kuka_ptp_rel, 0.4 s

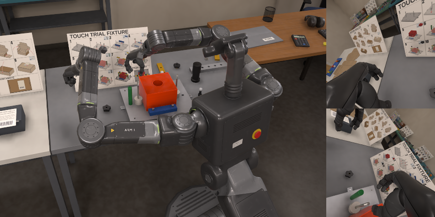R joints 120 -5 -86 76 79 -76 55, 503 182 206, 3 -3 -100, 88 48 1, 40, tips 15 18 125, 24 73 125, 7 73 126, -10 40 61, -21 39 56. L joints 105 70 -66 97 66 -96 47, 522 452 213, 0 0 -100, -89 -45 0, 61, tips 15 -9 125, 24 -85 125, 6 -84 126, -10 -41 66, -22 -40 59. Torso joints 187. Base. Camera -594 756 1084, 62 -42 -67, -53 -85 4

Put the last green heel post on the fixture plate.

R: PTP_REL {A1 0.00, A2 17.78, A3 0.07, A4 16.21, A5 0.91, A6 -0.83, A7 0.64}
R: GRIP(38.8)
R: SET_thumb({thumb_x 0.0, thumb_y 1.6, thumb_z 0.0})
R: SET_ring({ring_x 0.3, ring_y -0.3, ring_z 1.1})
R: SET_little({little_x 0.1, little_y -0.6, little_z 2.6})
L: PTP_REL {A1 0.06, A2 0.18, A3 0.11, A4 -0.12, A5 0.12, A6 0.06, A7 -0.24}
L: GRIP(60.2)
SET_torso({t1 -0.9})
